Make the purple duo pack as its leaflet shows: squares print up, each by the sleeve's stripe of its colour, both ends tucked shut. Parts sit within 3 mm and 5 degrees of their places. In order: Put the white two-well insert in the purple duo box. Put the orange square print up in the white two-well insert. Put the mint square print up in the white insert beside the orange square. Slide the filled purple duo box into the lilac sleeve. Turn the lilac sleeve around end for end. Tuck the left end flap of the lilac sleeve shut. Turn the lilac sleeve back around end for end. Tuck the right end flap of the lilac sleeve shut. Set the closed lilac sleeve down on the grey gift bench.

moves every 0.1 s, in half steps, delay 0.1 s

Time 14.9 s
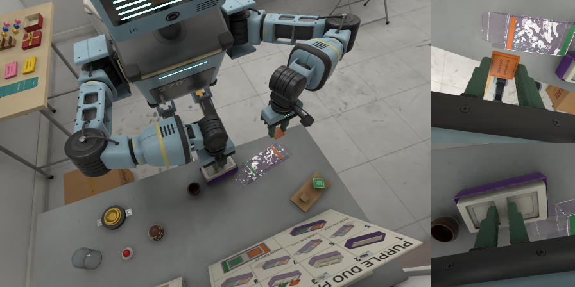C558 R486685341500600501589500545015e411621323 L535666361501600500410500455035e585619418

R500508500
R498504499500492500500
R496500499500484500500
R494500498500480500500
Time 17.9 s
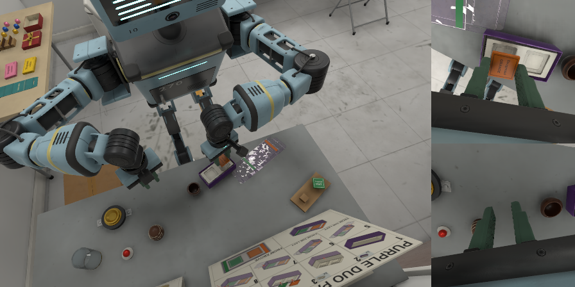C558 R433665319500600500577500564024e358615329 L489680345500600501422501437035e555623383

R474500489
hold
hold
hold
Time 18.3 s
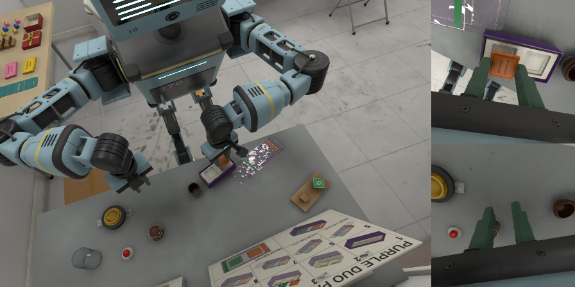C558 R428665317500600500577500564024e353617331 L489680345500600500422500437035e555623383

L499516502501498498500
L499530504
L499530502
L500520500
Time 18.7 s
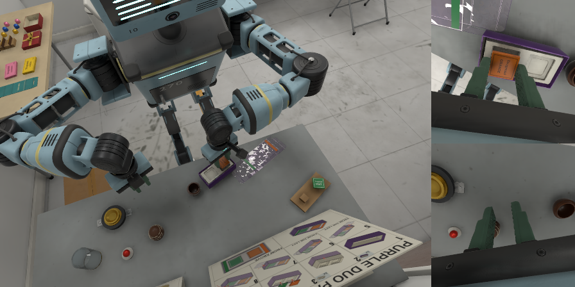C558 R428666317500600500577500564024e353617331 L489685345501600501423501437035e555625383

R500500500 L500514500
L500512500
L500508500
L500504500500500500510
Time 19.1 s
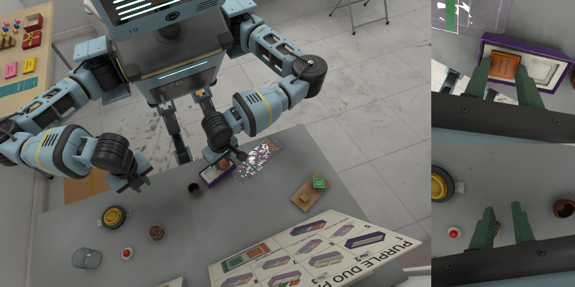C558 R428665317500600500577500564024e353617331 L489688345501600501423501437035e555627382

L500502500500500500506
hold
hold
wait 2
R505500498509522505540 L500476500
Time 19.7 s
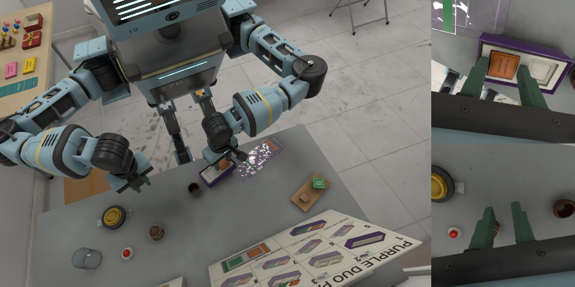C558 R428665317500600500577500564024e353617331 L489688345501600501423501437041e555627383

R512500496517544512540e535486484 L502446501500502500500
R519500494521552513540 L511420498500508500500
R522500493522552510534 L528410493500514500511
R523502493525552508500 L556426485500520500500
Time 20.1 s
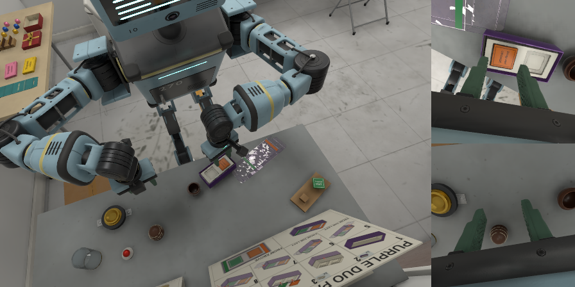C558 R431665316495599512591500541057e359615329 L490677345501600500421501439041e556622383

R525500494523552506500 L583452480500522500500
R525500494525552502500 L600478475500522500500
R524502491525552500500 L604492474500524500500e545496541
R524502491524550498500e506508496 L605500472500524500500
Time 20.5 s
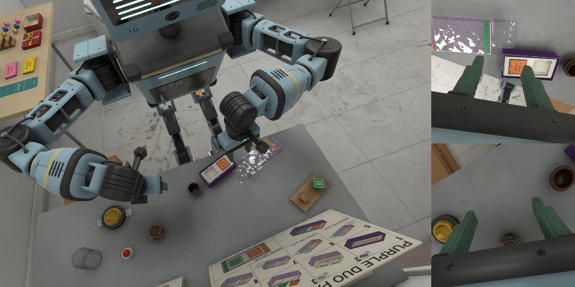C558 R436665315499595532600500502076e365617326 L506666341501600500412501452052e564617390

R525500494523550495500e496508501 L605500472500522500500
R525500494522552493500e486512504 L606500473500522500500
R523500493522552491500 L606500473499524497500
R523500493521552488500 L604500474499524497500
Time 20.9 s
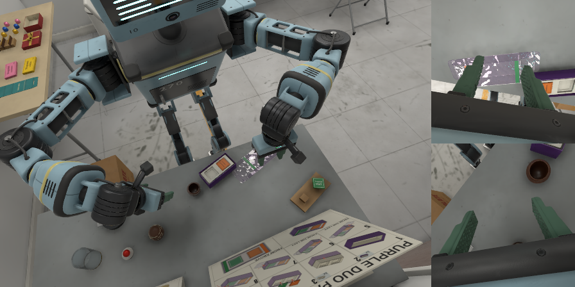C558 R442666313518587546593500464076e364619326 L530666335500600501405500468052e572618398

R523502493520552486500 L602502474500522500500
R519500494518550483500 L603506472500522500500
R514500496516548484500 L600514473498524499500
R507500498510530489500 L586542479498524499500
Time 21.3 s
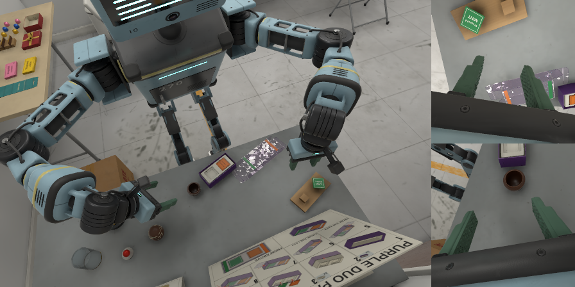C558 R447666312545576546572500431076e357624328 L553666329500600501401500486052e575620402

L567566485498524499500
L539570490501524498500
R500500500500500500500 L515556494501520498500
L501532498498512499500
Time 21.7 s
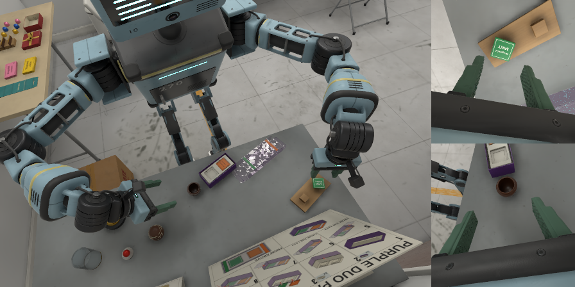C558 R448666312554572543562500422076e353626330 L568678325500600501400500504052e575626402

hold
hold
L498498499500500500500
L498502499
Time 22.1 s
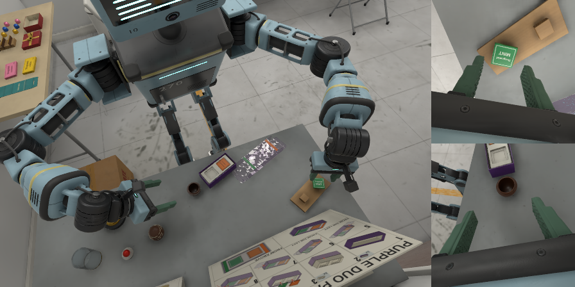C558 R448665312555572543562500422076e353626331 L568682325500600500400500509052e576628402

L498518499
L498532499
L498536499
L500530500
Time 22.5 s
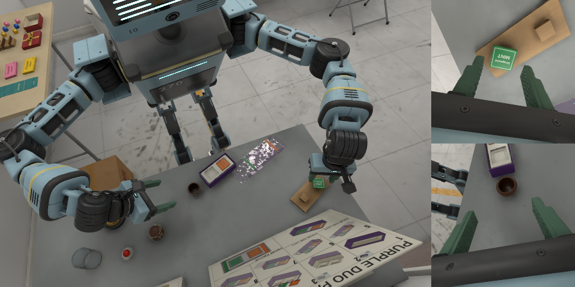C558 R448665312555572543562500422076e353626331 L567685325500600500400500509052e576629402

L500520500
L500512500
L500506500
hold
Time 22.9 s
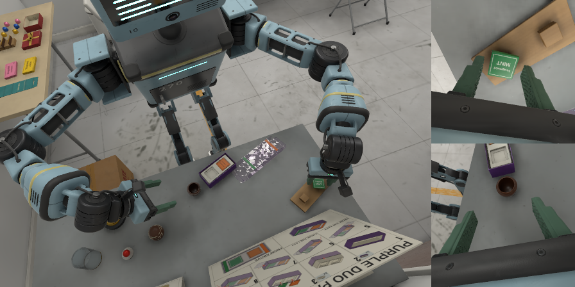C558 R448665312555572543562500422076e353626330 L567690325500600500400500509052e575631401

L500500500500500500479
hold
hold
hold
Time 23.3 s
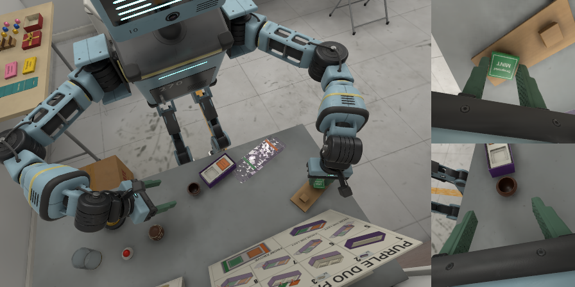C558 R448665312555572543562500422076e353626330 L567691325500600500400500509035e575632401

hold
L500500500500500500495
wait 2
L500474500
L499446502
L493420502500494500500
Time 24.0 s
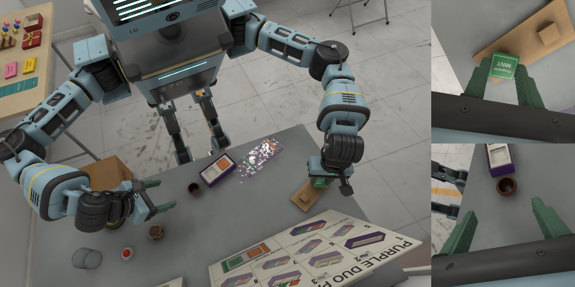C558 R448666312555572543562500422076e353626330 L567687325500600500400500509035e575631401

L482406502500488500500e497448497
L456414506500484500500e495454496
L427438509500480500500e493470496
L407466512502478501500
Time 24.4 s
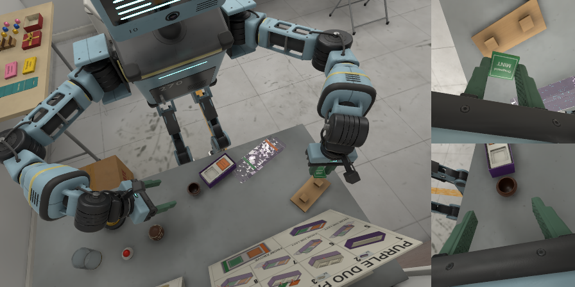C558 R448665312555572543562500422076e353626330 L560668326500600499400500499035e575621402

L396486513502478501500
L392498512502480501500
L394500512500480500500
L394500514499480502500
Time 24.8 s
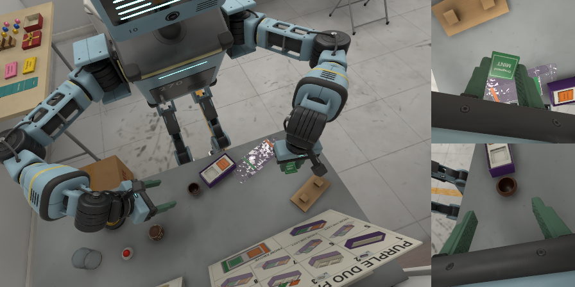C558 R448666312555572543562500422076e353626330 L537665329501600500401501483035e572619398

L394500514499478502500
L392502514502478501500
L392502514502480501500e456492462
L394500512500480500500e452486462
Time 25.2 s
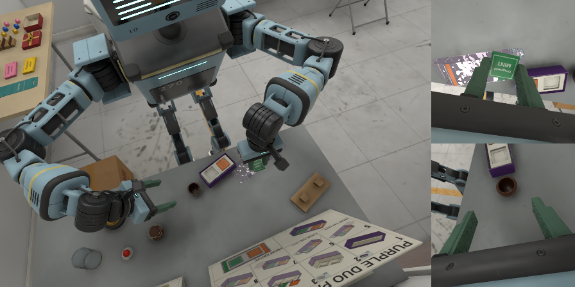C558 R448665312554572543562500422076e353626330 L514666332500600500405500467035e565618391

L396500513500478500500
L394504512499478502500
L396516513499480502500
L414544511500480500500
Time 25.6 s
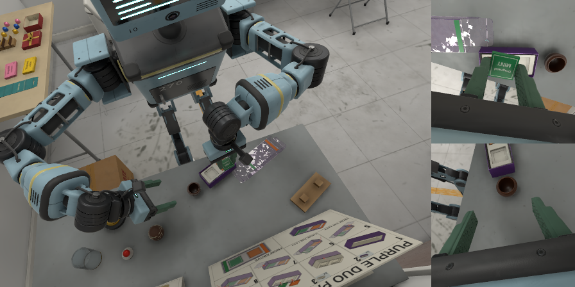C558 R448665312554572543562500422076e353626331 L490666335500600500412500452035e553616382

L436570508502478501500
L465570505501478503500
L489554502499480502500
L499530502
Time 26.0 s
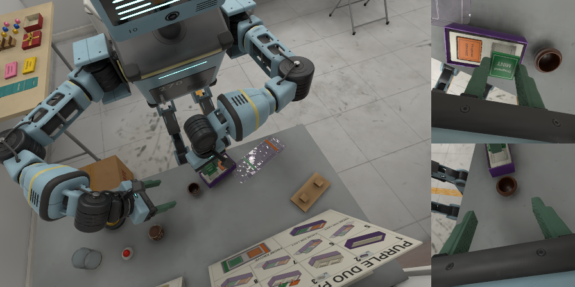C558 R447666311555572543562500422076e353626331 L479680336500600501421500439035e544622376

L500510500
hold
hold
L502508501498500499500
L501516503498502499500
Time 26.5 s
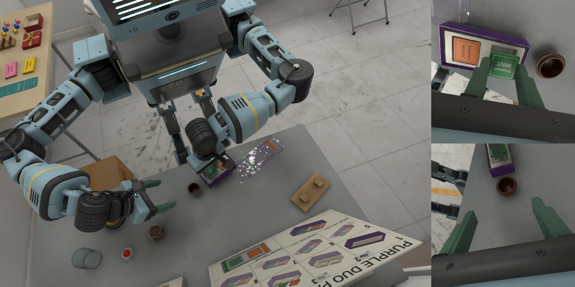C558 R448665312555572543562500422076e353626330 L479682336500600500423500437035e544625376

L501520503
L500518500
L500514500
L500512500
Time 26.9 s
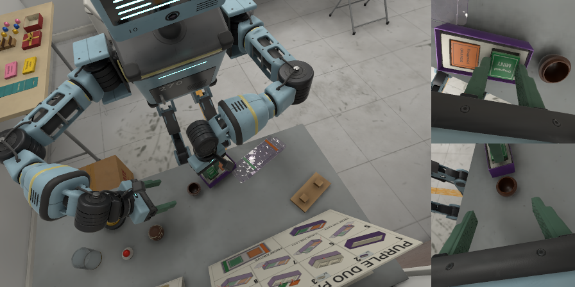C558 R448665312555572543562500422076e353626330 L479687336500600499422500437035e544627376

L500508500
L501504498500500500510
L500502500500500500506
L500502500
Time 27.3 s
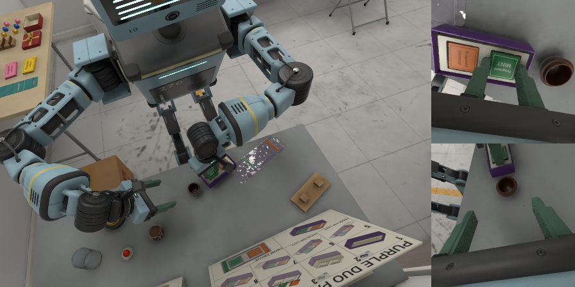C558 R448665312555572543562500422076e353626330 L479688336500600500422500437036e544627376

hold
hold
hold
hold
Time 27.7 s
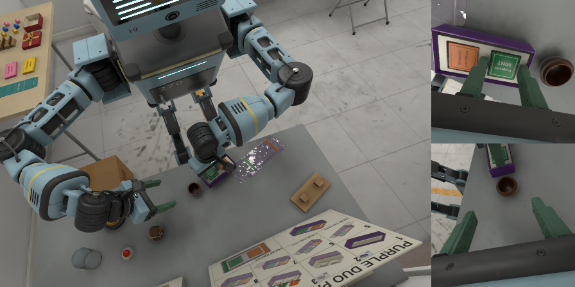C558 R448665312555572543562500422076e353626330 L479688336500600500422500437041e544627376

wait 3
R520500515 L500482500
R543500534e520490490 L500462500498506499500
R563504549 L504440501498526499500
R573512557 L509428503500548500539
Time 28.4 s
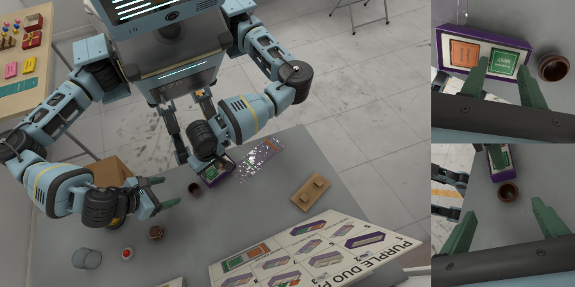C558 R452666315554572543562500422076e355625330 L479684336501600499421500439041e544625377

R570540554 L525430507502556501500
R555562542 L542438508500558500500
R531566526500498500500 L557458511500558500500
R511554510e515520494 L571474516500558500500
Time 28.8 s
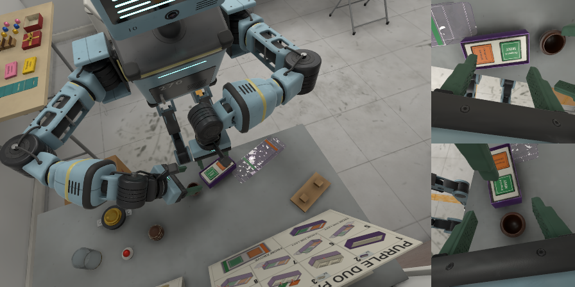C558 R467674326554572543562500422076e363628326 L484669338500600499403500474077e549618379

R502530501e505506498 L576490518500558500500
L576500518501558498500
L574508517501558498500
L573520516501558498500e552510545
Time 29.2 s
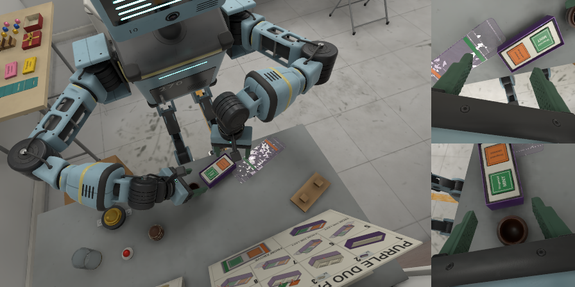C558 R468681328554572544563500422076e365630325 L500666341500600499402500518080e561619388

R500502500 L561540513500558500500
L545554509500556500500
L525554507501556498500
L510542501501554498500
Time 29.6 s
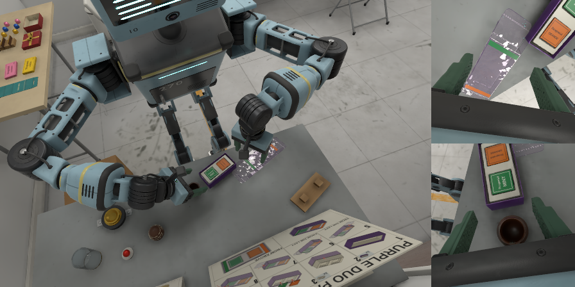C558 R468681328554572544563500422076e365630325 L513674344500600500419500559080e571623396

L500522500500534500500
L500506500
L500500500
hold
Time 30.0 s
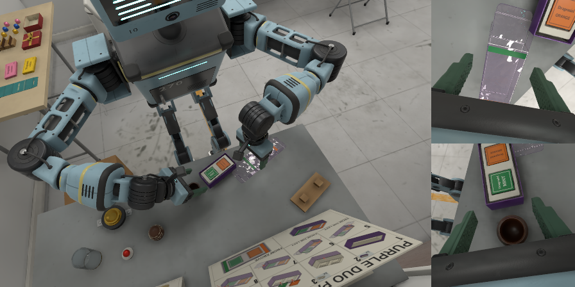C558 R468681328554572544563500422076e365630325 L515679345500600500437500577080e571627397

R500502500 L500504500
R508514503 L500522506
R517528506 L501544511
R523534512 L499554508
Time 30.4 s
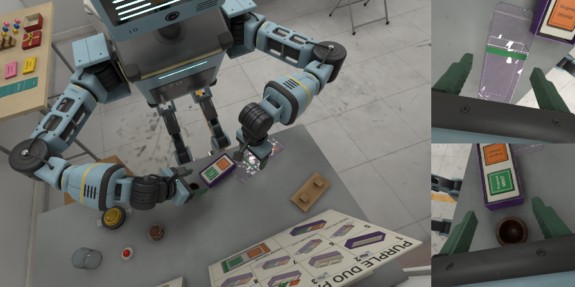C558 R470683328554572544563500422076e366631325 L515683346500600500437500577080e572628397

R522532516 L499552502
R518524515 L500542500
R513516511 L500530500
R508512507 L500516500
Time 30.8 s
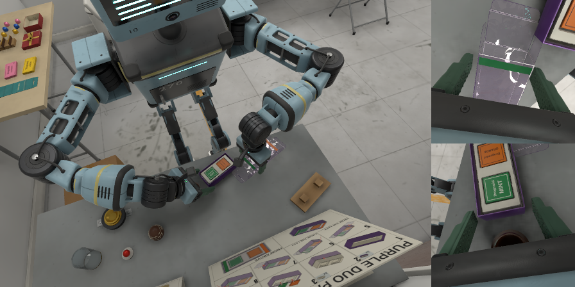C558 R474689331554572544563500422076e370634324 L515693346500600500437500577080e572634398

R503508503 L500508500
hold
R500500500
R502500501500500500474 L500500500500500500476
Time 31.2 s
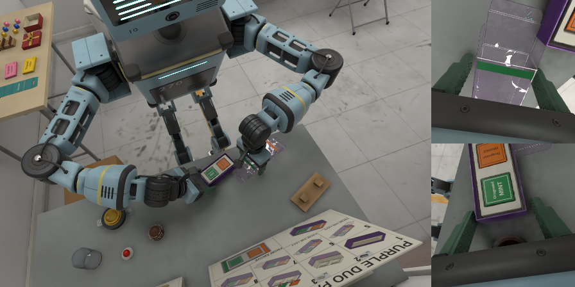C558 R475691332554572544563500422076e371635324 L515695346500600500437500577080e572635398

hold
R500500500
hold
hold
L500500500500500500492
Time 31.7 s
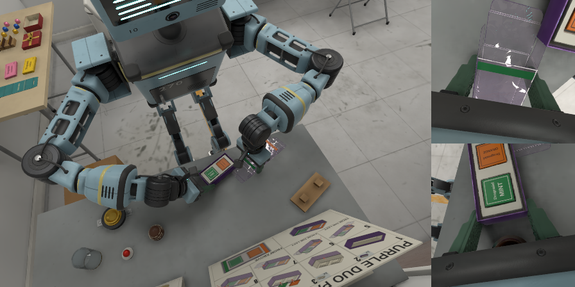C558 R475691332554572544563500422059e371635324 L515695346500600500437500577062e572635398

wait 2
L505500504
L512498508
L520498511
R495496496 L526496511
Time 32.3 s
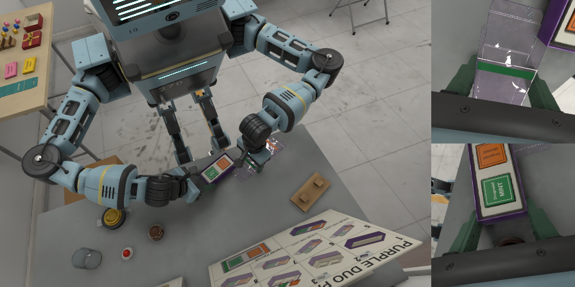C558 R476691332554572544563500422059e372635323 L515695347500600500436500577062e573635398

R492480493 L530492510e518486521
R489458490499502502500 L534488512
R485432488499508502500 L534484512
R482414485499514502500e468448508 L535476510
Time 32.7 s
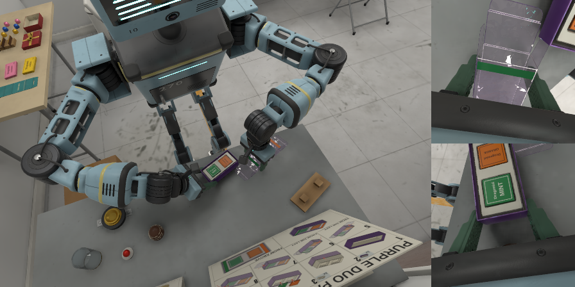C558 R477686333555571544563500422059e372633323 L518692348497600498435499576063e575633401

R481404483500520500500e464440511 L530456506503506492500
R493408496500520500490 L506430494501506498500
R490414492500522500500 L501426492501510498500
R482414483500522500500 L496426488500516500500
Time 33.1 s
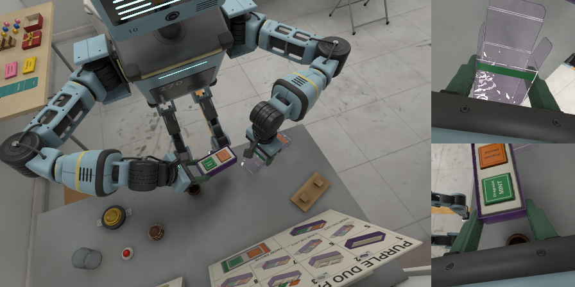C558 R474667331559572536552500414057e366621325 L522682348500600500438500578062e577628403

R469422474500520500500 L485430482500520500500
R460432467500520500500 L470436475500520500500
R462452468501520498500 L455452470500520500500
R469472474500520500500 L445464469500520500500
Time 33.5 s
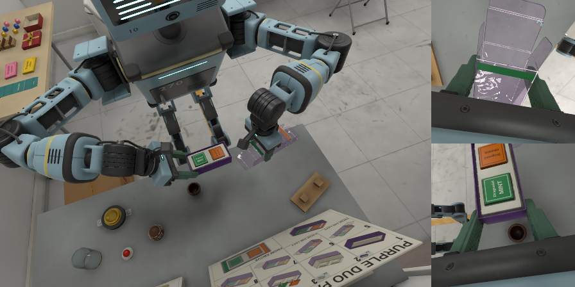C558 R468650326564572525537500407057e357614330 L519667344500600500449500586062e573621399

R484488486500512500500 L438476466500520500500
R495496496 L438486466500520500500
L448492472500520500500
L462494481500520500500e468490476
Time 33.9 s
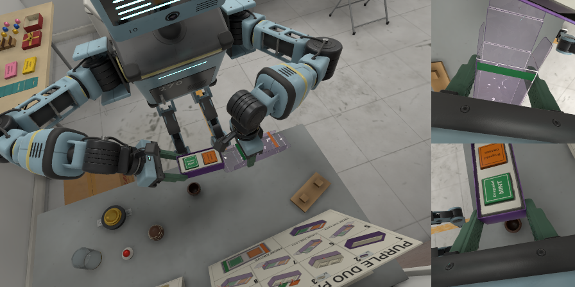C558 R463646323567572519528500404057e352613332 L506661337500600500463500593062e562618388

Re502492501 L480498491e487490489
hold
hold
L502502501500500500500
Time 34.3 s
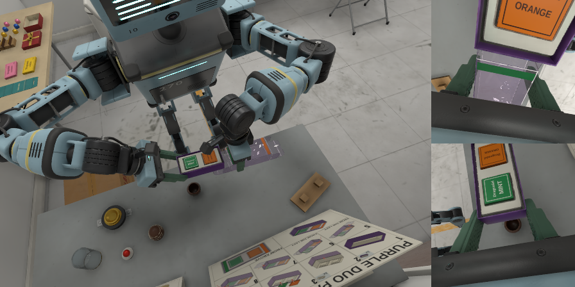C558 R463646323567572520528500404057e352612332 L501660334500600500472500596062e557616385

R500498500
R497488503501502498500
R492480504501500496500
R491490497503492497500
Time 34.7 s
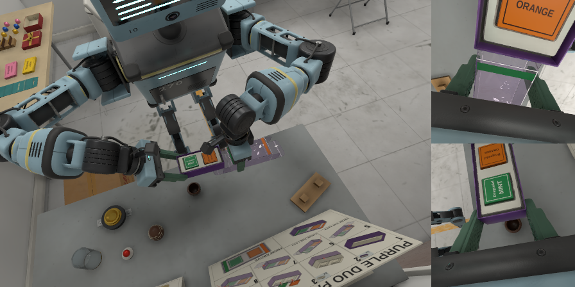C558 R463645323567572519528500404057e352612333 L501660334500600500472500596062e558616385

R492506487503486499500
R493526483500480500500 L501500498
R495540484500478500500
R501544485502482501500
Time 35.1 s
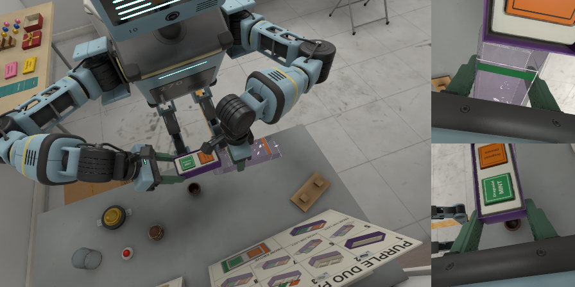C558 R461646321566571527537501407057e353615332 L501660334500600500472500596062e558616385

R506538489500486500500
R510524495
R513512498500498500500
R516504497
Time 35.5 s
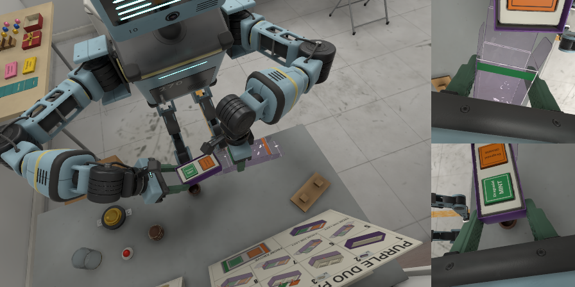C558 R462654318562570534547501412057e357619329 L501660334500600500472500596062e558616385

R518502496
R515500499500502500500
R509500505500506500500
R501498515498514499500
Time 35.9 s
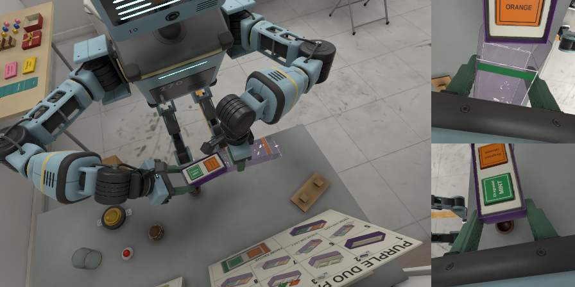C558 R466655318562570534547501411057e360619328 L501660334500600500472500596062e558616385

R497498522498522499500e471484516
R493498525501524498500e468480519
R493500525501522498500e473488516
R497500516500514500500
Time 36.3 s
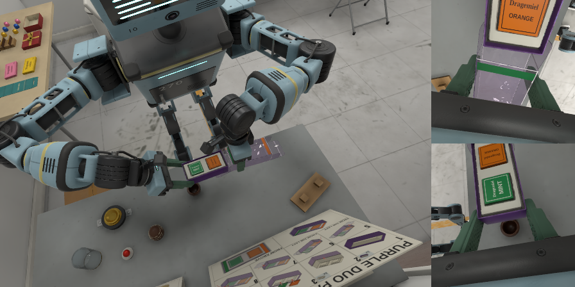C558 R466654322567570524533501406057e355616330 L501660334500600500472500596062e558616385

hold
hold
hold
hold
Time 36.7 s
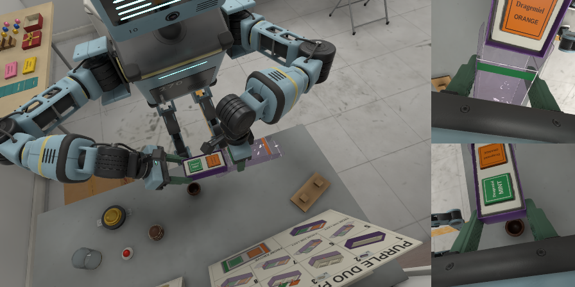C558 R465654324568570520527501404057e353616332 L501660334500600500472500596062e558616385

R508502503
R516504503
R518504504
R518502504
